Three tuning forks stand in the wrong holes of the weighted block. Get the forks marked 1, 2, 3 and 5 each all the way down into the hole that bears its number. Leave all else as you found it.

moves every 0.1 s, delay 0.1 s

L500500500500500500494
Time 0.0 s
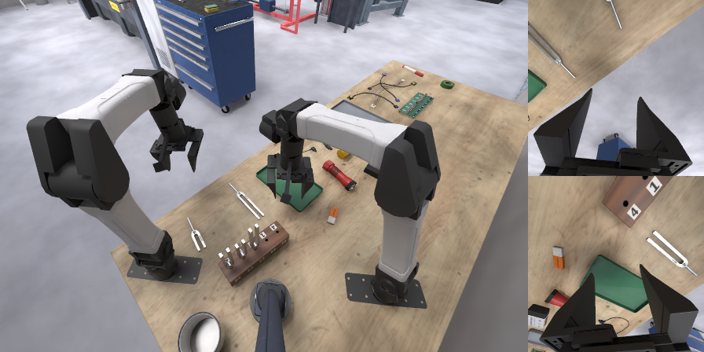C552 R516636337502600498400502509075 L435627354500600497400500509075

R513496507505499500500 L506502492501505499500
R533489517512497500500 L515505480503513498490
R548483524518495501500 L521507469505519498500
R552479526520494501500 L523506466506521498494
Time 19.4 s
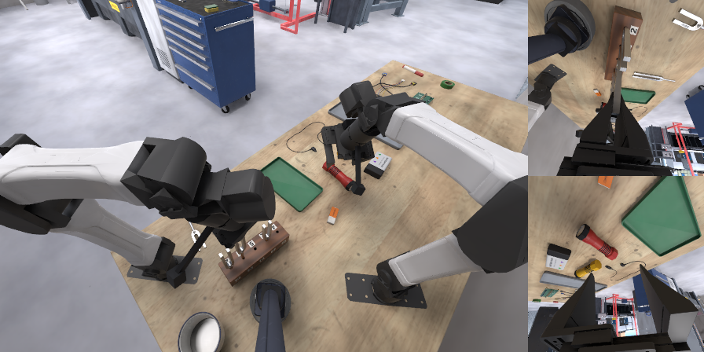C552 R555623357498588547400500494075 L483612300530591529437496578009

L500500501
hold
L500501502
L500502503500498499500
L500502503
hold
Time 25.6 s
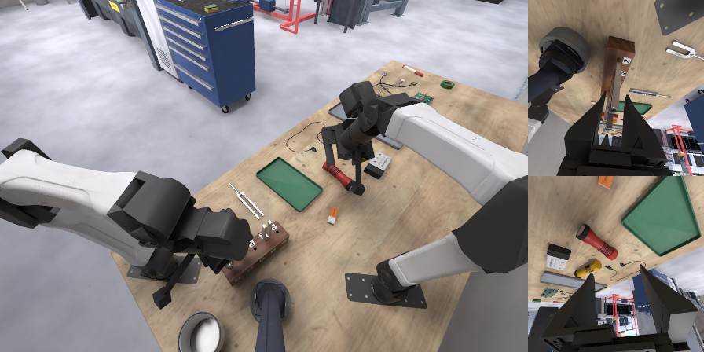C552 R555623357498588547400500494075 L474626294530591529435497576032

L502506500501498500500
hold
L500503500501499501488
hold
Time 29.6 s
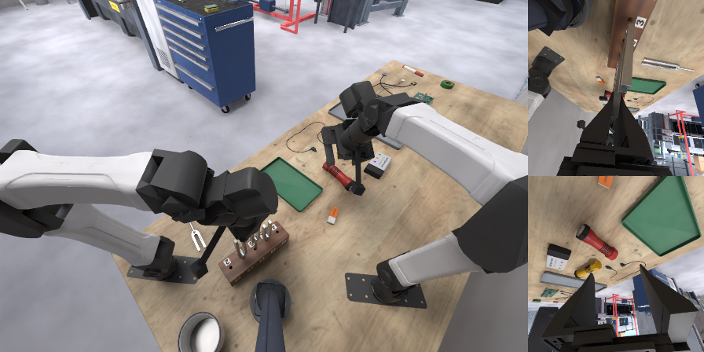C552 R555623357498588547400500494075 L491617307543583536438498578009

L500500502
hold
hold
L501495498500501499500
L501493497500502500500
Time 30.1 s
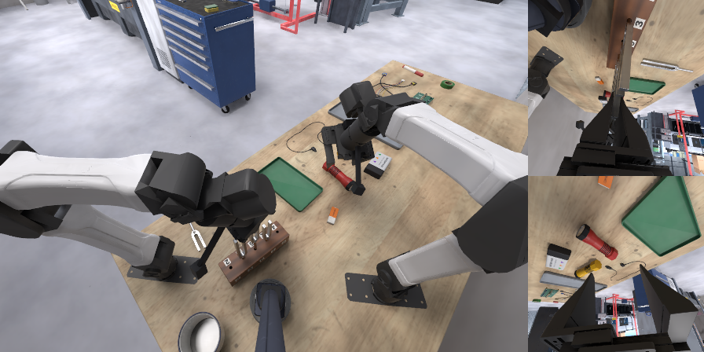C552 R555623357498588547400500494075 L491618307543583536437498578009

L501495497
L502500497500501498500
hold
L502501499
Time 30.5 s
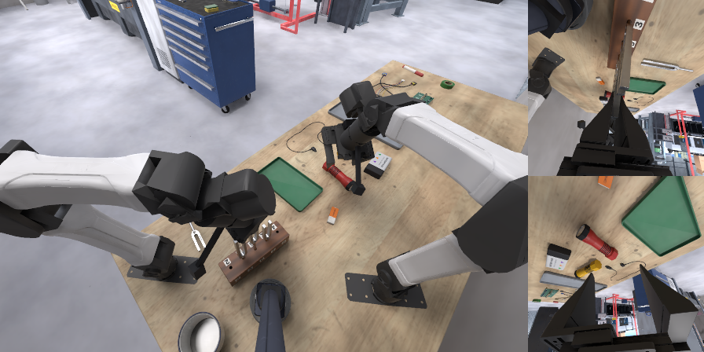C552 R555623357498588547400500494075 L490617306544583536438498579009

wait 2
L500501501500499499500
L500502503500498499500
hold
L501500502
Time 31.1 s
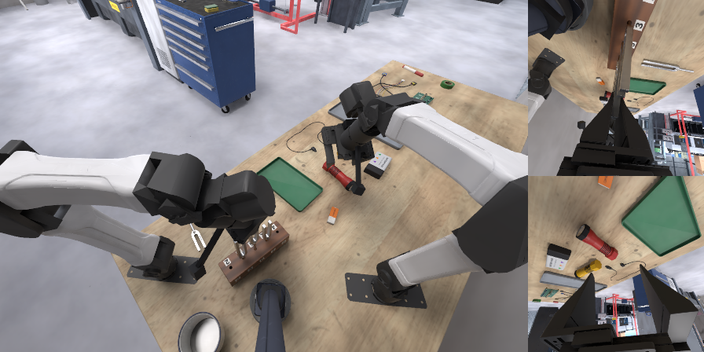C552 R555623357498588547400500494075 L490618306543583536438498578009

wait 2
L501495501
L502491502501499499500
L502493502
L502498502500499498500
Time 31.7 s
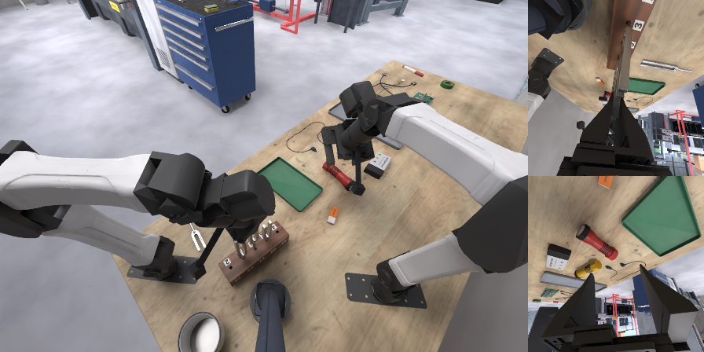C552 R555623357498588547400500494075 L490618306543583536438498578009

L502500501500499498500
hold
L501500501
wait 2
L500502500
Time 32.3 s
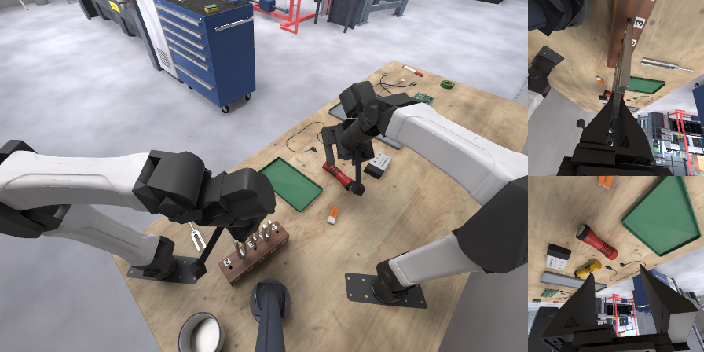C552 R555623357498588547400500494075 L491617307543582537437498578009

L500504500
L500506501
L501505501
L500506499501500498500
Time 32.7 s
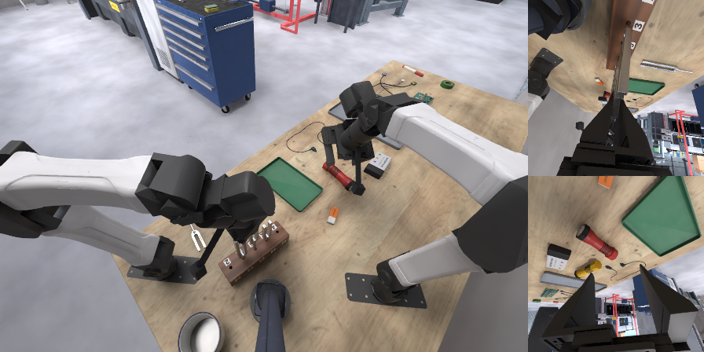C552 R555623357498588547400500494075 L490619306543583536437498578009

L500507499
L499505499
L500502499
hold
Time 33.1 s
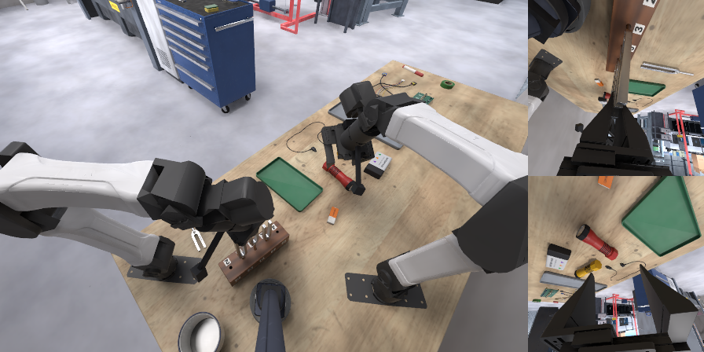C552 R555623357498588547400500494075 L490621306544582537437498578009

hold
L501506501499500501500
L502512503499499502500
L502514502499500501500
L501513501
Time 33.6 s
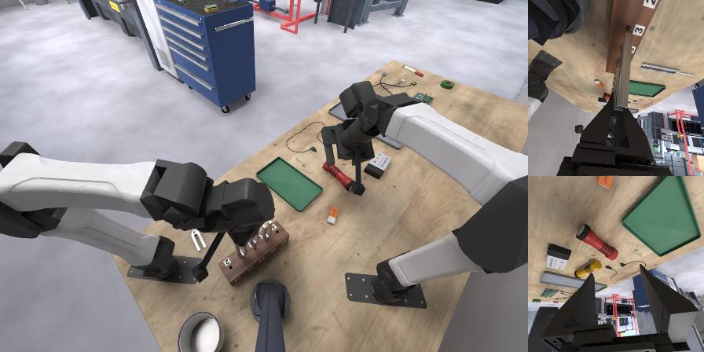C552 R555623357498588547400500494075 L491624307542583537437498578009

L501513501500500499500
L501512501
L500508501
hold
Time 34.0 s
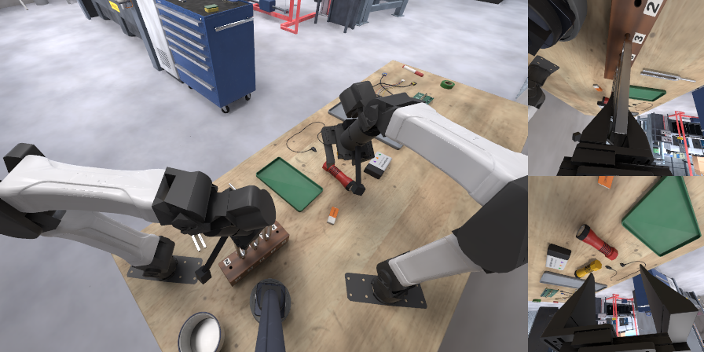C552 R555623357498588547400500494075 L491628307543583537437498578009

hold
hold
L501501501500500499523
L501499501
hold
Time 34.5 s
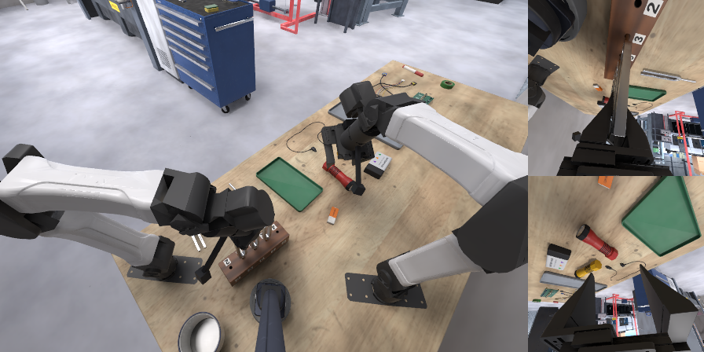C552 R555623357498588547400500494075 L491628307543582537437499578013

hold
hold
hold
L501485500
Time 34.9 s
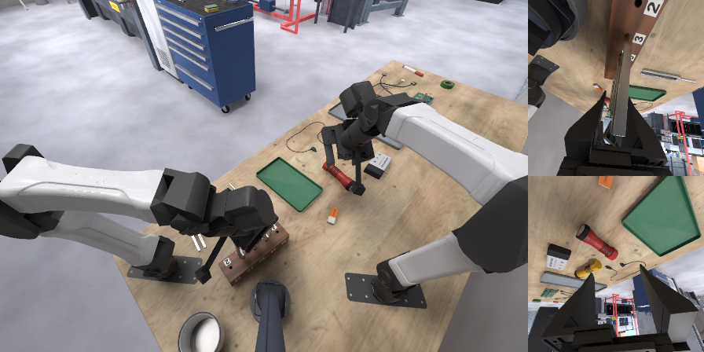C552 R555623357498588547400500494075 L491628307543582537437499578032

L501471501500499500500
L501465505500497499500
L500471509500493499503
L496485513500487500500
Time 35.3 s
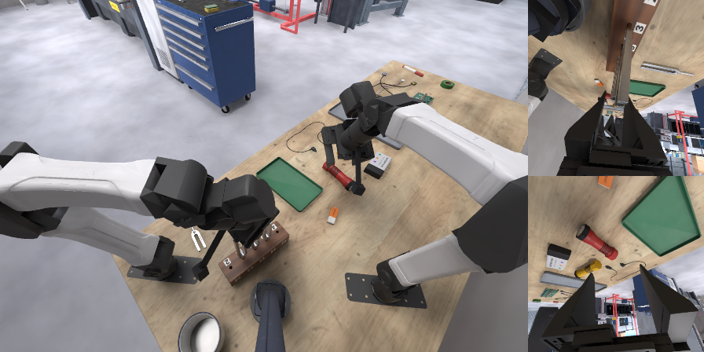C552 R555623357498588547400500494075 L491620307543582537436499577032

L495495516499482501503
L495501519498479501500
L495502521498478500500
L495502521498478500500
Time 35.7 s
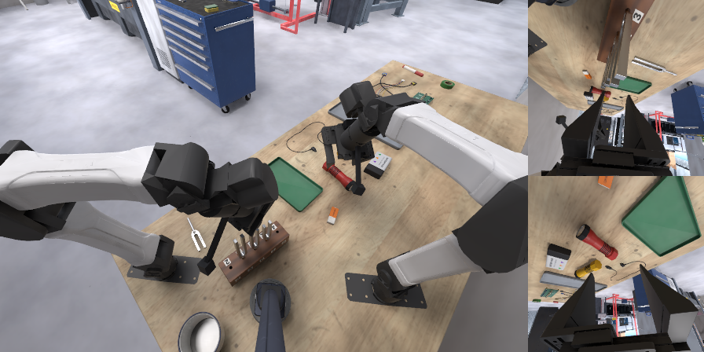C552 R555623357498588547400500494075 L489617313534583544422499562036

L494502520498479500503
L495502521498479500500
L494502521499478501500
L494503521499478501500
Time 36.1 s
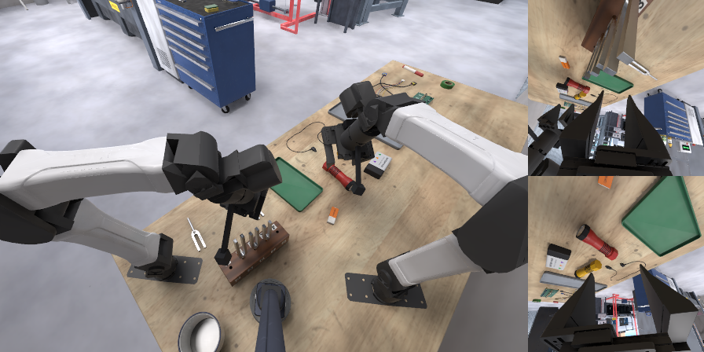C552 R555623357498588547400500494075 L487618320521584549408501538039

L494503521498478501504
L494503521498478500500
L495503521499479500500
L495503521499479500500
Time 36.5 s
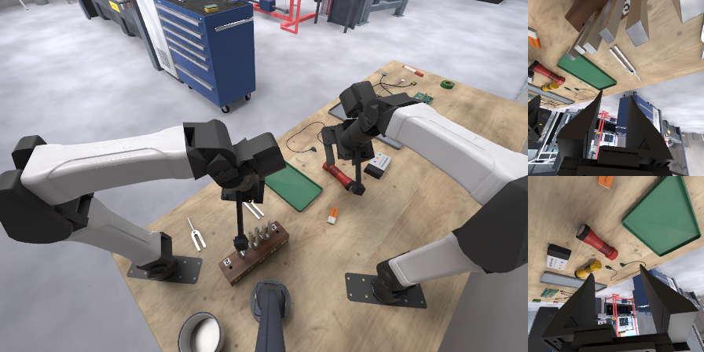C552 R555623357498588547400500494075 L485620328505586551400500510043

L495503522498478501503
L494503521498478501500
L494503520498479500500
L494504520499479500500
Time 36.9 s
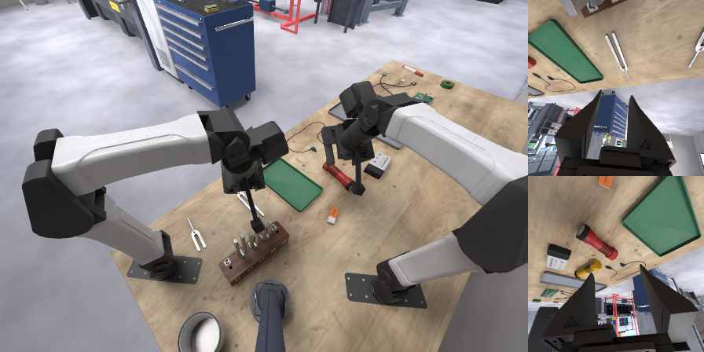C552 R555623357498588547400500494075 L483621336491587548402499482046

L495506519498479500504
L497508517498479500500
L497512516497479500500
L496527519497483500500
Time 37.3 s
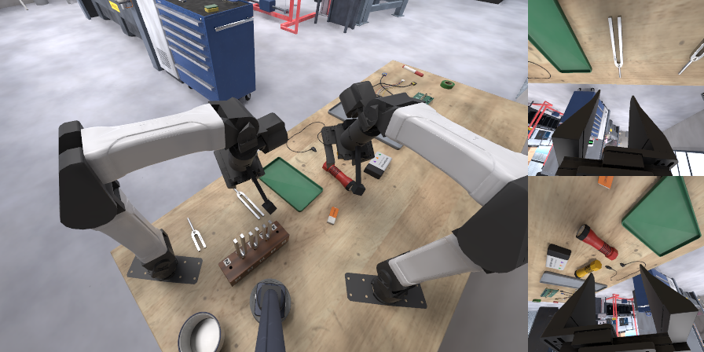C552 R555623357498588547400500494075 L481624343476588541412498452050

L495544522498487500500
L495555521498489500500
L495556516498490501500
L496539510
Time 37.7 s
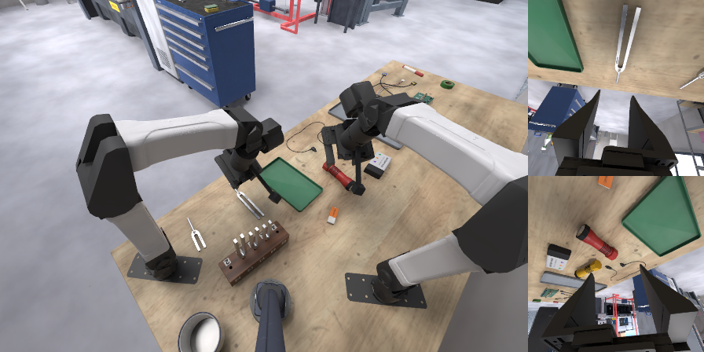C552 R555623357498588547400500494075 L479640351470589535422497438050

hold
L499506500499499500500
L499504499
L498506499499499501497
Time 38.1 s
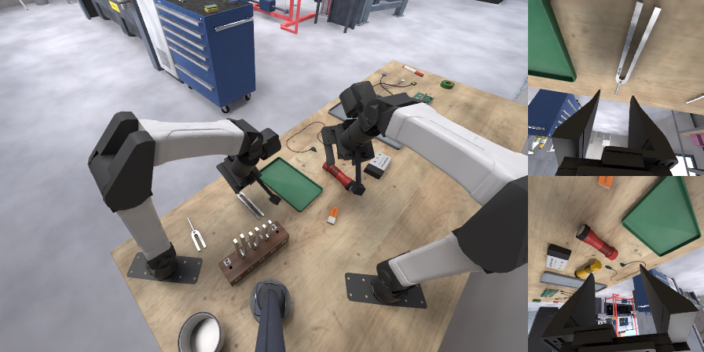C552 R555623357498588547400500494075 L479646353468589533424497435050

L495515499499500502500
L492524500499500504500
L491528500499500504500
L492527500499500504500
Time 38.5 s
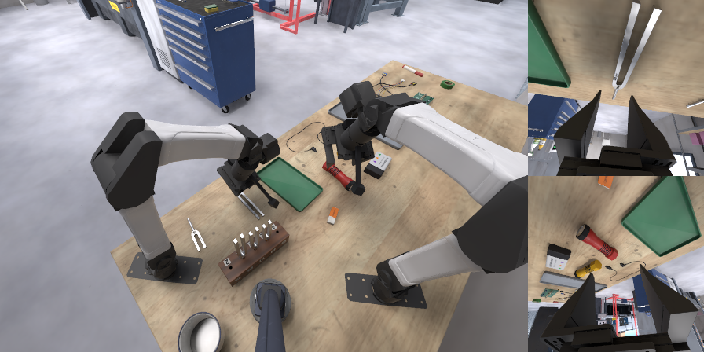C552 R555623357498588547400500494075 L477653353466588532424494435047

L494522499
L495518500499501502497
L496512500
hold
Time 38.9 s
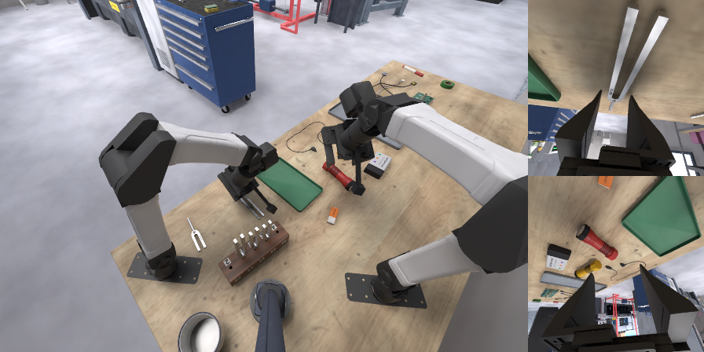C552 R555623357498588547400500494075 L476659353465588532424493436044

hold
L497505500499500501491
hold
L496505498499500502500
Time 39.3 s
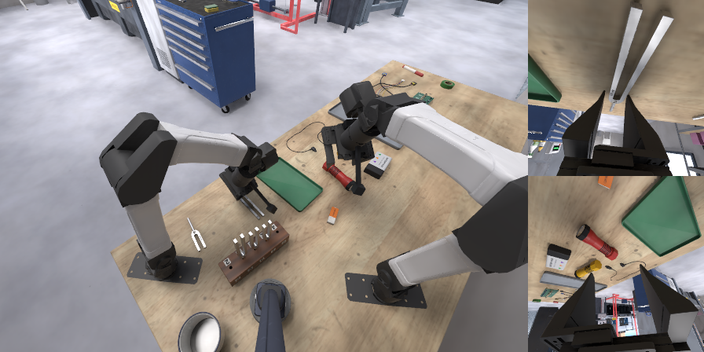C552 R555623357498588547400500494075 L477659353465588533424494436035

hold
L496505498499500502465
hold
hold
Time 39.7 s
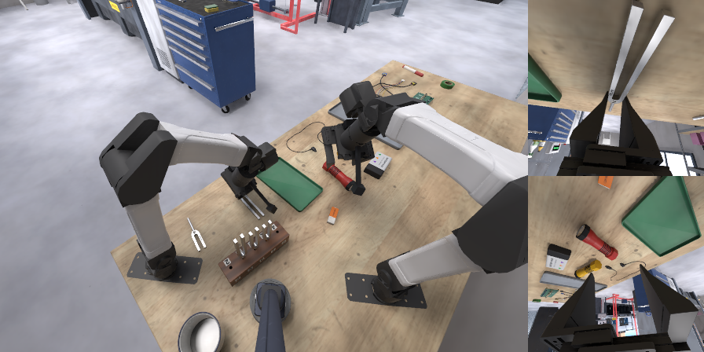C552 R555623357498588547400500494075 L477659353466588533424494436024

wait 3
L497489500499500500500
L499474502499500499500
L501460504499500497500
L503452504500500496500
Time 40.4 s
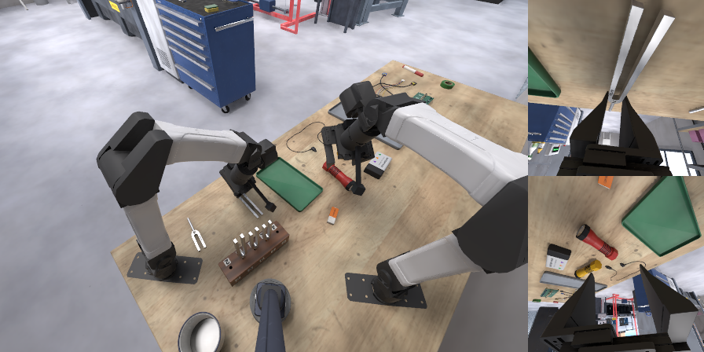C552 R555623357498588547400500494075 L476654353465588531424492436024

L503451502500500495500
L501453498498500495500
L497460491495501494500
L493468483491502493500
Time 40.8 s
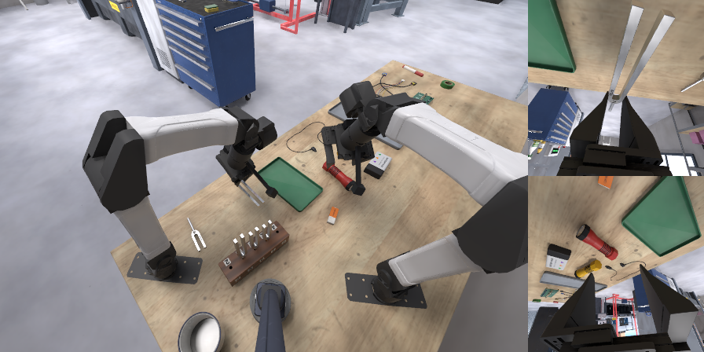C552 R555623357498588547400500494075 L476638353469591528424494436024

L489480474487502492500
L487490469485502490500
L487494465485503488500
L488494464485504487500
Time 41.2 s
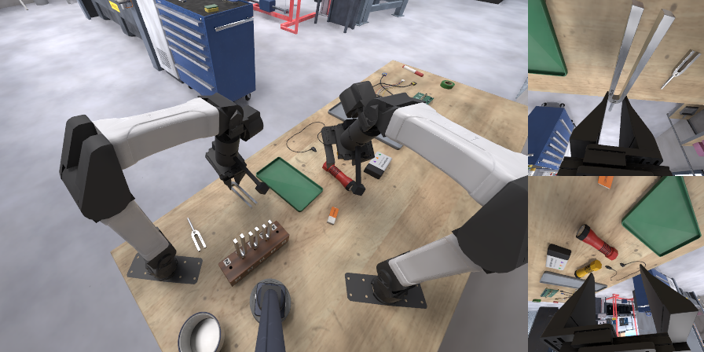C552 R555623357498588547400500494075 L472632343480597512421491439024

L491493464486504486500
L493494464486503485500
L495493464487503484500
L496492464488503483500
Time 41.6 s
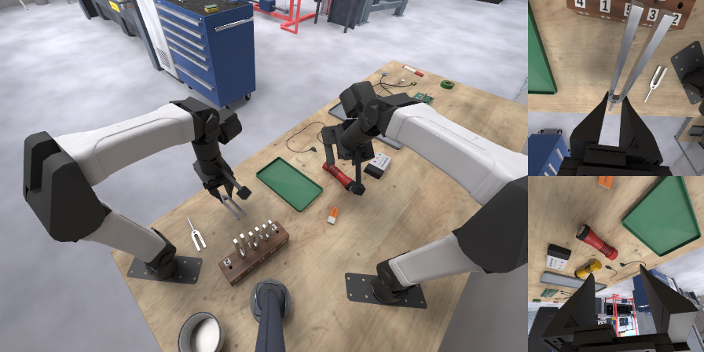C552 R555623357498588547400500494075 L469630329499600494417495444024

L497491465489503482500
L499490466490503482500
L501489467490502481500
L503489468491502481500
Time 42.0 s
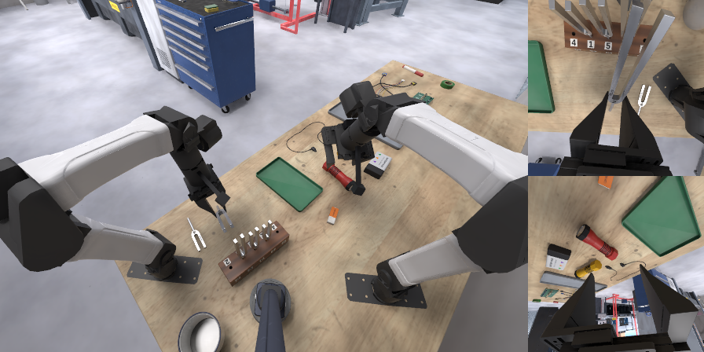C552 R555623357498588547400500494075 L468627316521596480415507447024

L504490470492501481500
L505490471494501480500
L506492474495501479500
L507494478496501480500
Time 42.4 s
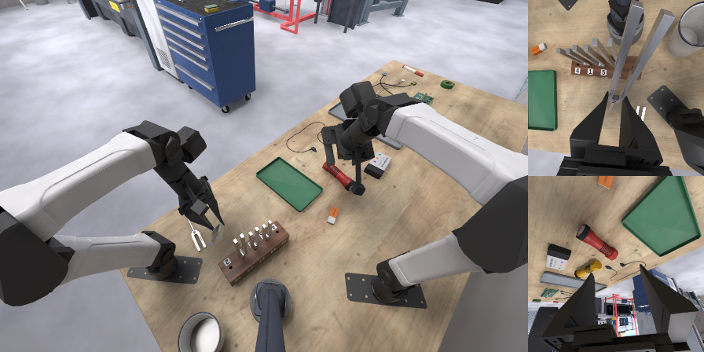C552 R555623357498588547400500494075 L470623305543585471418524448024

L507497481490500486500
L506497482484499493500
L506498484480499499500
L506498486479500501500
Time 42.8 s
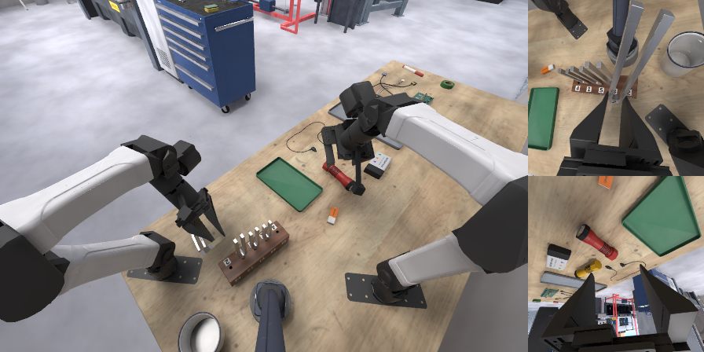C552 R555623357498588547400500494075 L472622298555573460422528444024

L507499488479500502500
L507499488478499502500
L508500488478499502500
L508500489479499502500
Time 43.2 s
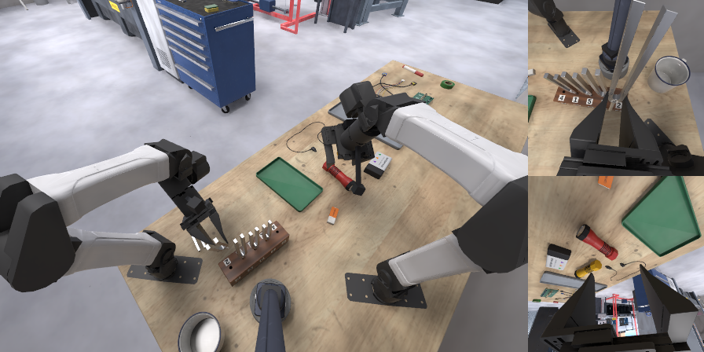C552 R555623357498588547400500494075 L474623294552562442421509439024

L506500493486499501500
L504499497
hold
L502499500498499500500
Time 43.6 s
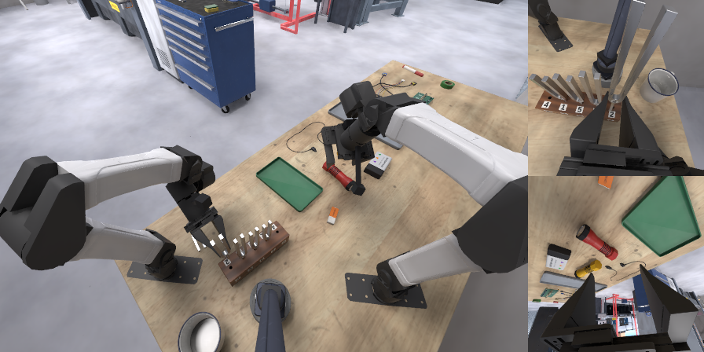C552 R555623357498588547400500494075 L475623292551554433421499439024

hold
L502499499497499500500
L503504497493499498500
L504510495488500497500
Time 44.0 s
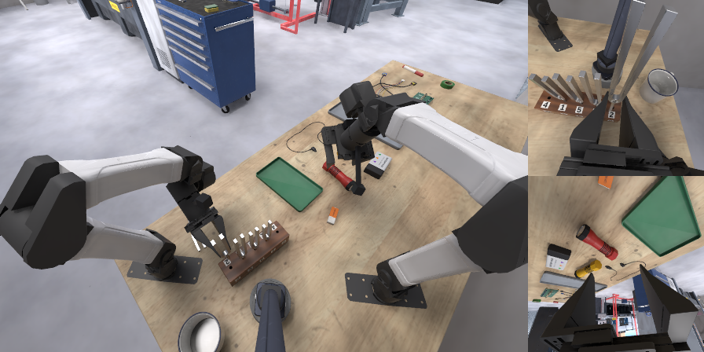C552 R555623357498588547400500494075 L475623292551553432421498439024

L504512496490500497500
L503509498
hold
L501501499
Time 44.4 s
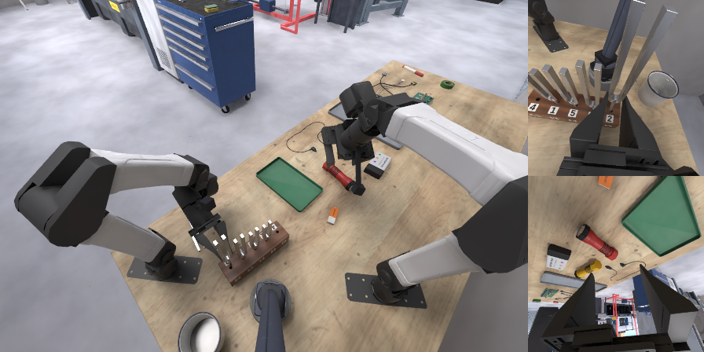C552 R555623357498588547400500494075 L476628291552546428421494440024

hold
hold
L501500499498499499500
L501502499497499499500
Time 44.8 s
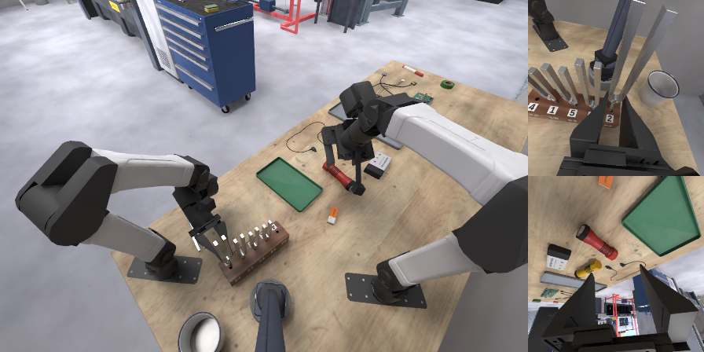C552 R555623357498588547400500494075 L476628291552546428421494439024

hold
hold
hold
L501500500499499499500
L501502500
